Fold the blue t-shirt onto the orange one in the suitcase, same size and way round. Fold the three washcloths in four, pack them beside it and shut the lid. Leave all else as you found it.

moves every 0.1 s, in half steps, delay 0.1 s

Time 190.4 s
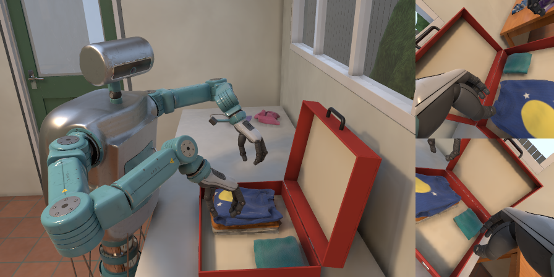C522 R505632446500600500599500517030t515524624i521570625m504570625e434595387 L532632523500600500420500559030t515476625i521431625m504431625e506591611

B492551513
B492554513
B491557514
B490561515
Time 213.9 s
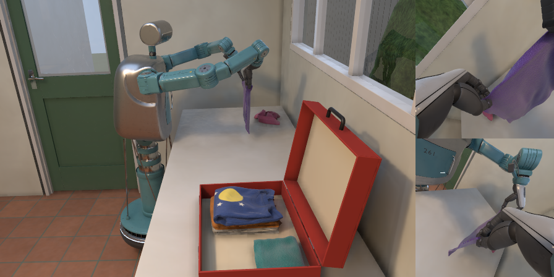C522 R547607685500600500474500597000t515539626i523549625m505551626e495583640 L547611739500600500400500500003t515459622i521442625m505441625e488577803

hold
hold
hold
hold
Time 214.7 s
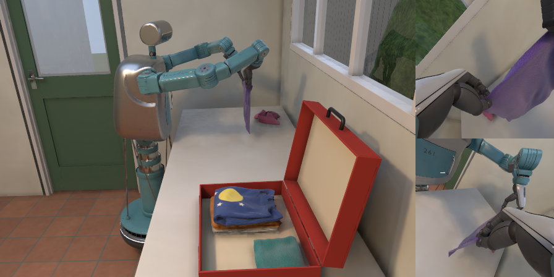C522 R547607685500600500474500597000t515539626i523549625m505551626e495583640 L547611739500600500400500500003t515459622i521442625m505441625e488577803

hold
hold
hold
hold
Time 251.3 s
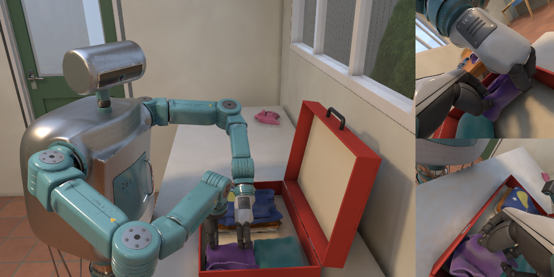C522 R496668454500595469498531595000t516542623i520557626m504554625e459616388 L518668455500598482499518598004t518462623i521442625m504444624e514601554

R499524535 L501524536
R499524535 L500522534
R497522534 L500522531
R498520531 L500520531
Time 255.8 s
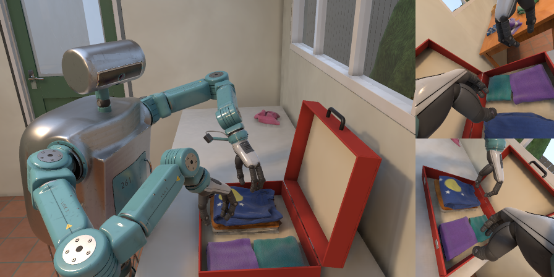C522 R500634439499600498587502550039t515520624i521574625m504574625e441605368 L526635487501600499438501579038t515479624i521427625m504427626e505579580

R505490456502530499500e479486484 L510486531500480500500
R506492455500528500500t500499500m500501500 L510488531502482499500t500501500i500499500m500499500
R506494458500526500500 L510492531503484500500
R506496461500524497500t500499500i500501500 L510494531501484502500t501501500
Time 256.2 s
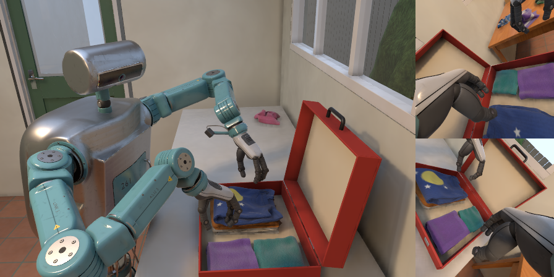C522 R501632430499600500595501530040t515519624i521574625m504575625e436603365 L528632493501600500428501569040t515481625i521426625m504426626e503578584

R504498465500522497500 L509496526500484500500e490494516
R504498468500520500500 L508498525500488500500
R502500480500512500500 L505500515500492500500
R502502493
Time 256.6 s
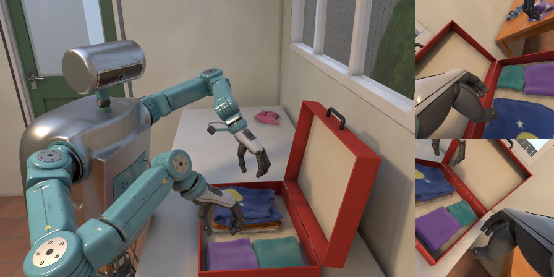C522 R502631424500600500599500517041t515519624i521575625m504575625e434602364 L530632498500600500421500562041t515481625i521425625m504425626e501577587

hold
hold
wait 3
R498500501
hold
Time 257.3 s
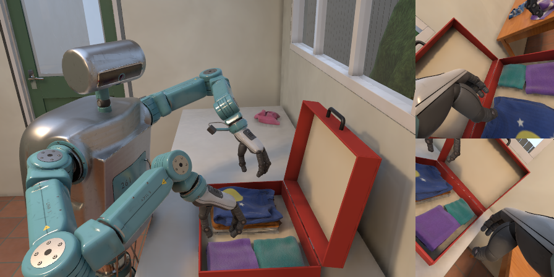C522 R502632423500600500599500515041t515519624i521575625m504575625e433603364 L530632499500600500420500561041t515481625i521425625m504425626e501578587

hold
hold
B500502500
B499505501
R501500502 B498510503
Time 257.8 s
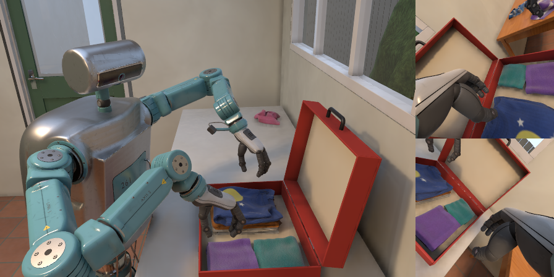C522 R502632423500600500599500515041t515519624i521575625m504575625e433603364 L530632499500600500421500561041t515481625i521425625m504425626e501578587

B497515504
B497521505
B496526506
B494531507
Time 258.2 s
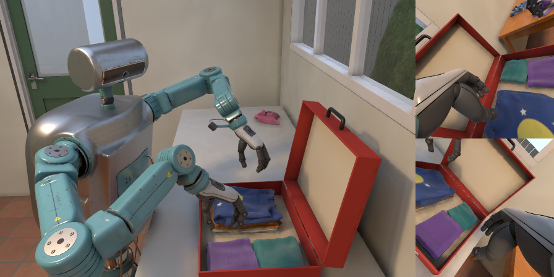C522 R504632434500600500599500517041t515519624i521575625m504575625e437603374 L531632511500600500420500559041t515481625i521425625m504425626e501578598

B493536509
B493540510
B492544511
B491548512
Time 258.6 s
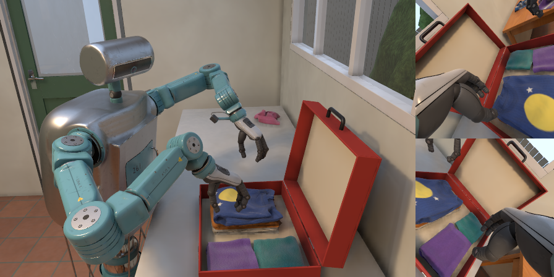C522 R508632455500600500598500519041t515519624i521575625m504575625e443603392 L533632532500600500418500557041t515481625i521425625m504425626e500578619

B491552512
B490556513
B489559514
B489562515
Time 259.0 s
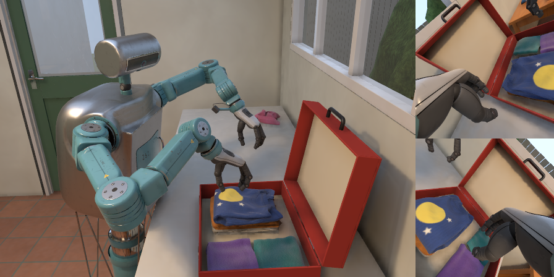C522 R513632483500600500597500523041t515519624i521575625m504575625e450603419 L534632562500600500416500554041t515481625i521425625m504425626e498578647

B488565516
B488567516
B488568517
B487570517
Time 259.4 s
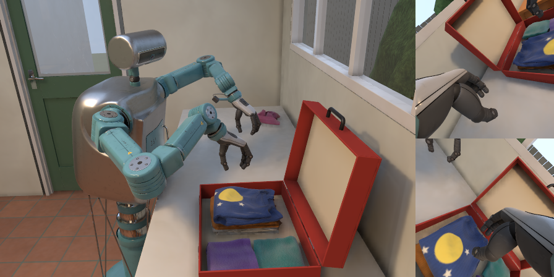C522 R517632519500600500596500528041t515519624i521575625m504575625e457603451 L535632598500600500413500549041t515481625i521425625m504425626e494578681

B486571517
B486572517
B487572518
L500500500 B487572518
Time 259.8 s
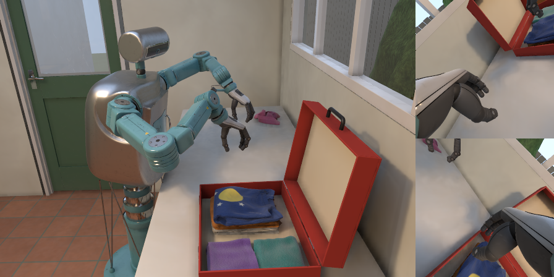C522 R519632557500600500594500533041t515519624i521575625m504575625e463603486 L533632637500600500410500545041t515481625i521425625m504425626e487578718

B487571517
B487571517
B487570517
B487568517
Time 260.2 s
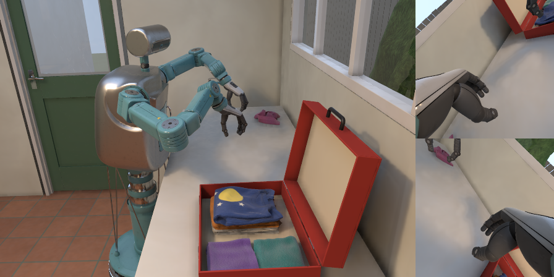C522 R520632595500600500592500538041t515519624i521575625m504575625e468603521 L529632676500600500408500540041t515481625i521425625m504425626e479578754

B488566516
B489563515
B489560514
B489558514
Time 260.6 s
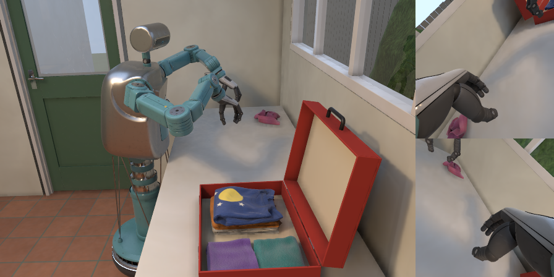C522 R519632629500600500590500543041t515519624i521575625m504575625e470603553 L524632710500600500406500535041t515481625i521425625m504425626e470578786

B490555514
B491551513
B492547511
B492543510
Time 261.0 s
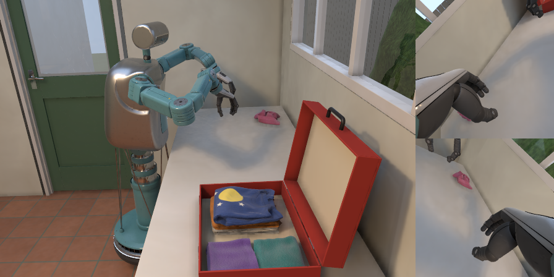C522 R517632654500600500589500546041t515519624i521575625m504575625e470603573 L519632735500600500405500532041t515481625i521425625m504425626e464578806

B493538509
B494533508
B495529507
B496524506
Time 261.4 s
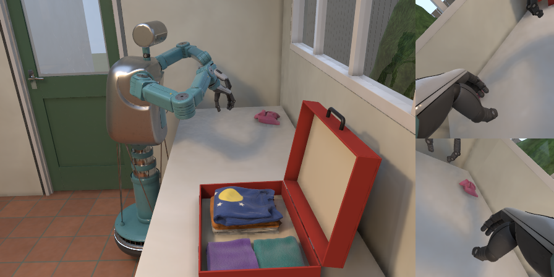C522 R514632675500600500588500548041t515519624i521575625m504575625e470603595 L514632756500600500404500529041t515481625i521425625m504425626e456578828

B497519505
B498514503
B498508502
B499503501
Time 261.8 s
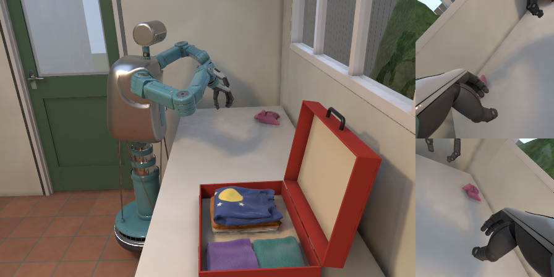C522 R513632683500600500587500549041t515519624i521575625m504575625e470603603 L512632764500600500404500528041t515481625i521425625m504425626e453578835

hold
hold
hold
hold
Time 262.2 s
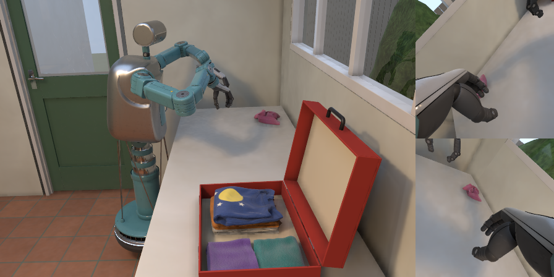C522 R513632682500600500587500549041t515519624i521575625m504575625e470603603 L512632764500600500404500528041t515481625i521425625m504425626e453578835

B501500500
B508501500
B519503500
B525504500
B520503500
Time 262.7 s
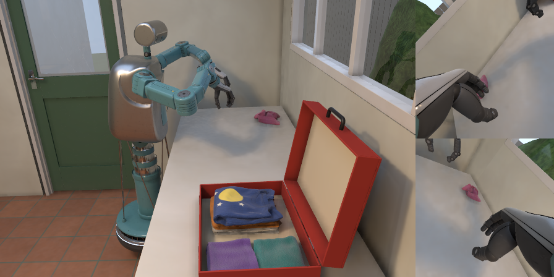C522 R518632683500600500587500549041t515519624i521575625m504575625e477603604 L517631765500600500404501528041t515481625i521425625m504425626e460578837

hold
hold
hold
hold
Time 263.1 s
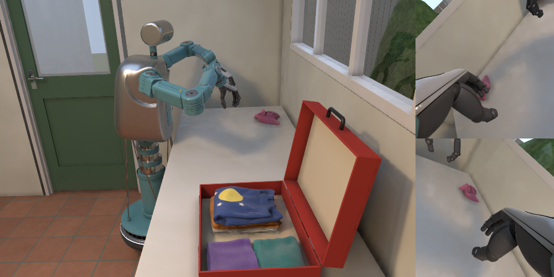C522 R521631684500600500587500549041t515519624i521575625m504575625e479602604 L520631765500600500404500528041t515481625i521425625m504425626e462578837

hold
hold
hold
hold
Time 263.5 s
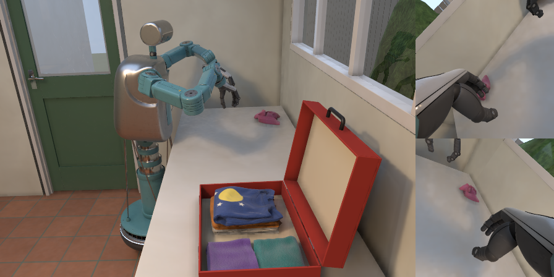C522 R521632684500600500587500549041t515519624i521575625m504575625e479603604 L520632765500600500404500528041t515481625i521425625m504425626e462578837

hold
L516500510500498500500
L533502520500494500500
L543504526500492500500
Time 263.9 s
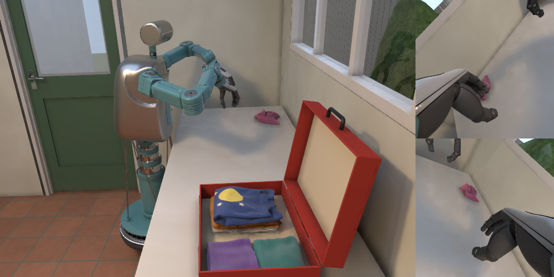C522 R521632684500600500587500549041t515519624i521575625m504575625e479603604 L522632767500600500404500527041t515481625i521425625m504425626e462578837

L547506528500490500500
L552508530500490500500
L556510531500490500500
L559514532502488499500
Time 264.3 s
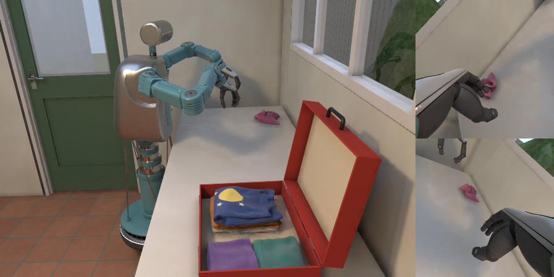C522 R521632684500600500587500549041t515519624i521575625m504575625e479603604 L533633773500600500402500520041t515481625i521425625m504425626e464580835

L560516533502488499500e518500484
L560518533500488500500
L560520533500488500500
L559526529500488500500
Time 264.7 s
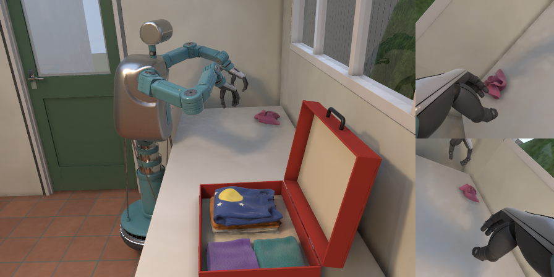C522 R522631684500600500587500549041t515519624i521575625m504575625e478602604 L544636779500600500401500513041t515481625i521425625m504425626e467580833

L560526527500488497500
L555528527500490497500
L550530525502492499500
L547532521500492500500
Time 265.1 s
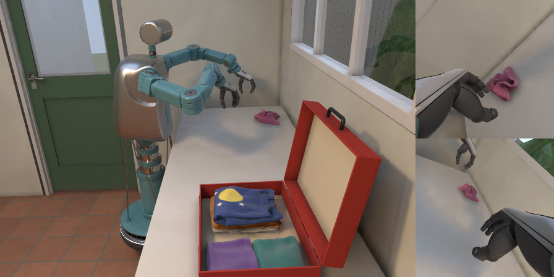C522 R521632684500600500587500549041t515519624i521575625m504575625e478602604 L557642786500600500400500504041t515481625i521425625m504425626e474585827

L544534518500492500500
L537530516500494497500
L532526512500496497500
L518516508
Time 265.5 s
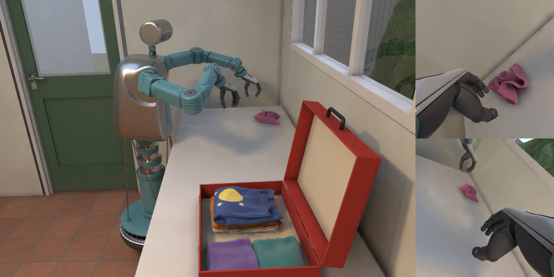C522 R522632684500600500587500549041t515519624i521575625m504575625e478602604 L566649789500600500400500499041t515481625i521425625m504425626e478589822

L508506503500498500500e506496495
hold
hold
hold
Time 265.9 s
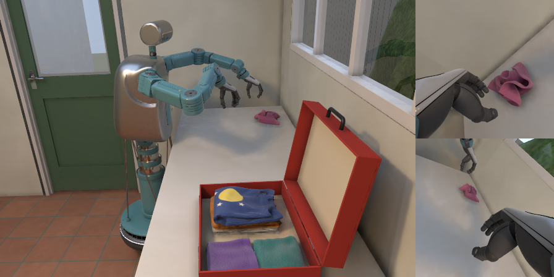C522 R522632684500600500587500549041t515519624i521575625m504575625e479603604 L568651790500600500400500498041t515481625i521425625m504425626e479588822

hold
L506506495t500499500
L515510490m500501500
L520512486t500498500i500501500
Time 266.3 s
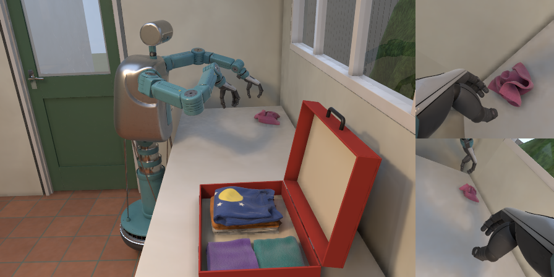C522 R522632684500600500587500549041t515519624i521575625m504575625e479603604 L569651789500600500400500498041t515481625i521425625m504425626e480589820

L521514487t500498500i500503500m500502500
L522518486t500495499m500502499
L524520485t500498500m500503500
L523522483t500496500i500502500m500502500
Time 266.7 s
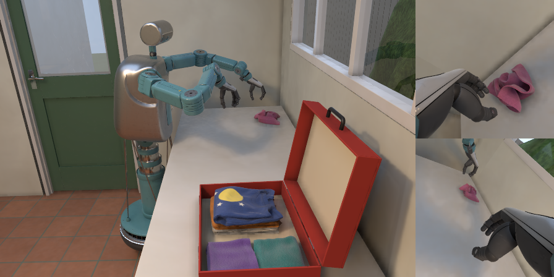C522 R522632684500600500587500549041t515519624i521575625m504575625e479603604 L573654786500600500400500498035t516478624i521428625m504428625e484592814

L522524486t500491498i500506499m500503499
L521528487t500499500i500501500m500501500
L522528486t500494499i500504499m500503499
L522528486t499503501i500499501m500501501
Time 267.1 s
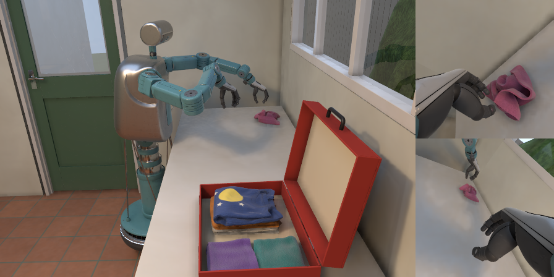C522 R522632684500600500587500549041t515519624i521575625m504575625e479603604 L577659784500600500400500498027t516472623i521432625m504430625e487595809

L521530487i500499500m500499500
L516532491i500499501m500500501
L510530494
L506528498t500501500
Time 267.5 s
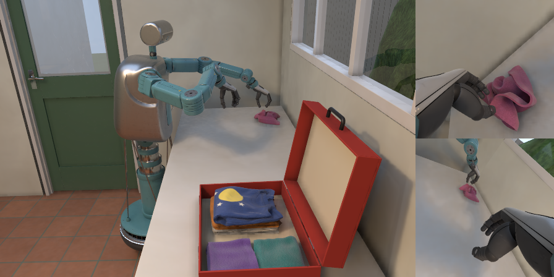C522 R522632684500600500587500549041t515519624i521575625m504575625e479603604 L582666781500600500400500498029t515475624i521431626m504431625e490602800

L502528499
L500526500
L498524501
L500514500
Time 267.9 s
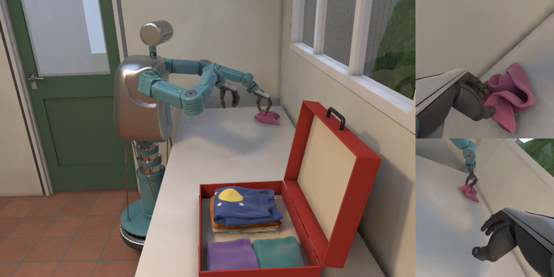C522 R522632684500600500587500549041t515519624i521575625m504575625e479603604 L582671781500600500400500498029t515475624i521431626m504431626e490604798

hold
L500500500
hold
hold
L498504501t500498500i500503500m500501500
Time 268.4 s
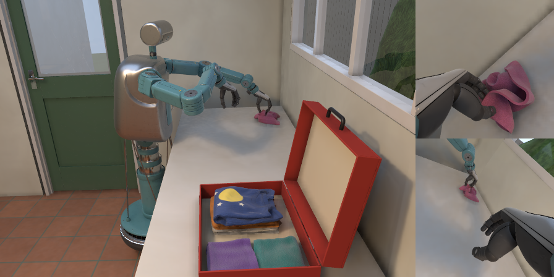C522 R522632684500600500587500549041t515519624i521575625m504575625e479603604 L582673781500600500400500498029t515475624i521431626m504431626e490606798

L497508500t501493499i500506499m500503499
L494508500t500495500i500504500m500504500
L494504500t500495499i500505499m500503499
L493500501t501488496i500509497m500505498
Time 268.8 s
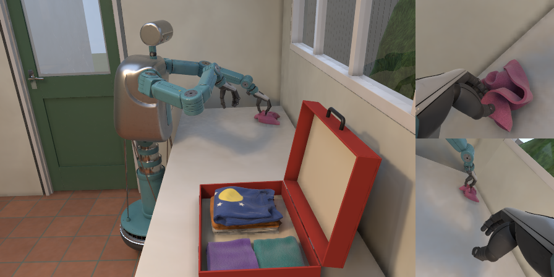C522 R522632684500600500587500549041t515519624i521575625m504575625e479603604 L581674781500600500400500498020t515470624i521436625m504435625e490606799

Lt502480493i499515495m501508497
L494500500t502482494
L494500500m500505499
L494500500t501489496i500508497
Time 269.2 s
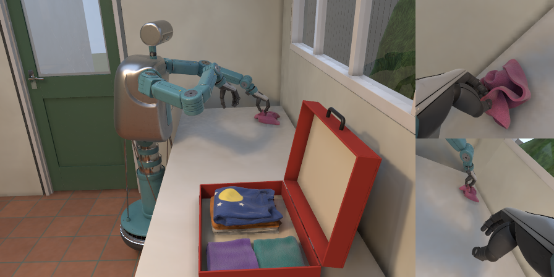C522 R522632684500600500587500549041t515519624i521575625m504575625e479603604 L580674781500600500400500498001t516459621i520444623m505442623e489605801

L494498500t501488496i500510497m500503500
hold
Lt501487495i499512496m500504499
Lm500504499
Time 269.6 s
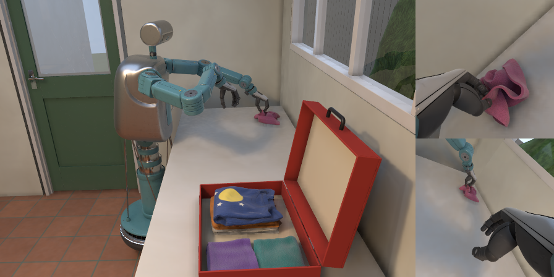C522 R522632684500600500587500549041t515519624i521575625m504575625e479603604 L579674781500600500400500498000t516458621i521445624m504445623e489605802

L500500500t501486494i499512495m500504499
Li499513495
Lm500504499
Lt501485494
hold
Li499513495
Lt502484494
Lm501504498
Li500514494
Lt502483493m500505498
Li500515494m500505498
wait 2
L497488500m501505498e500482506
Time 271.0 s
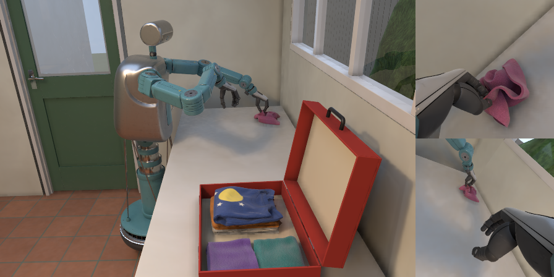C522 R522632684500600500587500549041t515519624i521575625m504575625e479603604 L579674781500600500400500498000t516458622i520445625m504446624e489605802

L492474499
L489464499i500515494
L489462499
L490458498
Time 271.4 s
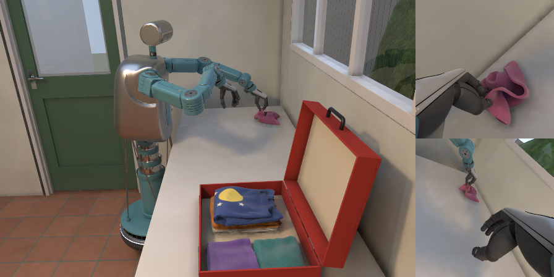C522 R521632684500600500587500549041t515519624i521575625m504575625e479603604 L578669781500600500400500498000t516458623i521445625m505446624e488599806

L487458498
L485454495t501482492m500506497
L482452494
L482448494
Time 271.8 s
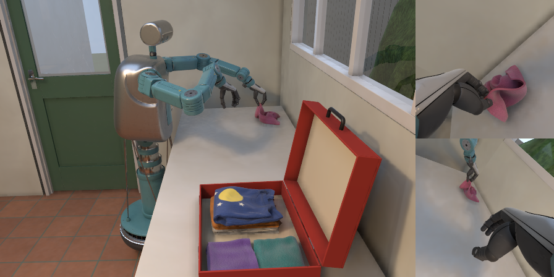C522 R522632684500600500587500549041t515519624i521575625m504575625e479603604 L575659780500600500400500498000t516459623i521445625m505446624e486593811

L481448493i499515494
L478446490e489464518
L477446488e489462515
L475446490
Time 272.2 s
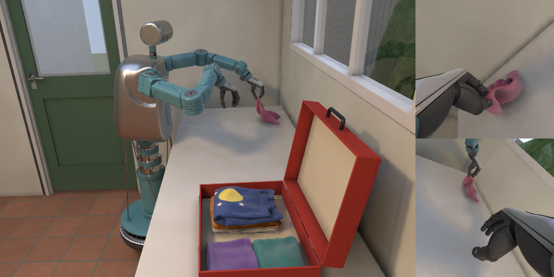C522 R522632684500600500587500549041t515519624i521575625m504575625e479603604 L570648778500600500400500498000t517459623i522446625m505447624e483586815

L474446488
L473448487
L471450485
L469452485
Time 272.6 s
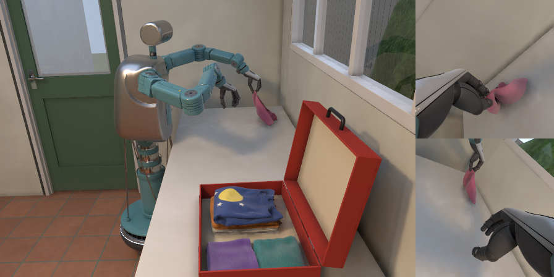C522 R522632684500600500587500549041t515519624i521575625m504575625e479603604 L566638776500600500400500498000t517459623i522446625m505447624e481582817

L469454485
L467456483
L467458480e488468505
L466458479
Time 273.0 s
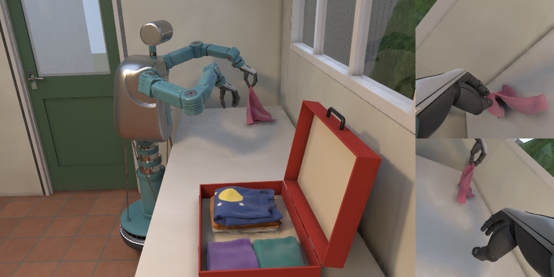C522 R522632684500600500587500549041t515519624i521575625m504575625e479603604 L558627772500600500400500498000t517459623i522446625m505447624e478575820

L465462477
L465464477
L466466479
L466470479
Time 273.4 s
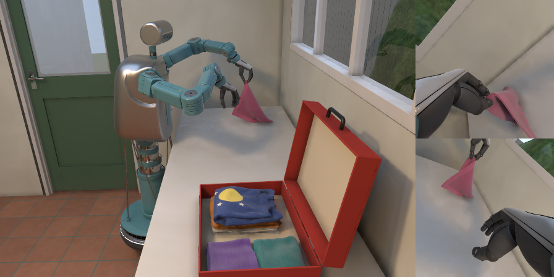C522 R522632684500600500587500549041t515519624i521575625m504575625e479603604 L551619767500600500400500498000t517459623i522446625m505447624e475570821

L468472478
L469474479
L470476481
L473480481
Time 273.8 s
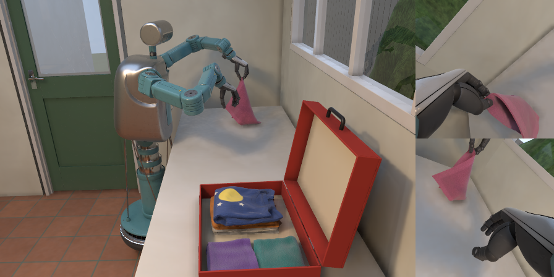C522 R522632684500600500587500549041t515519624i521575625m504575625e479603604 L544613763500600500400500498000t517459623i522446625m505447624e474567821

L476482481
L485488489
hold
hold
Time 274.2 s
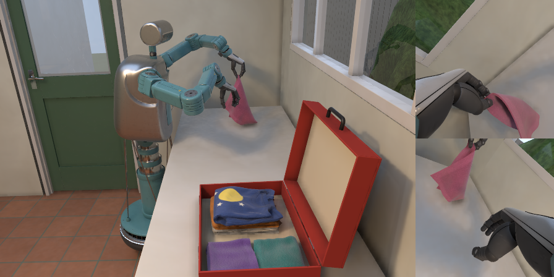C522 R521632684500600500587500549041t515519624i521575625m504575625e479603604 L540610760500600500400500498000t517459623i522446625m505447624e474565821

hold
hold
hold
hold
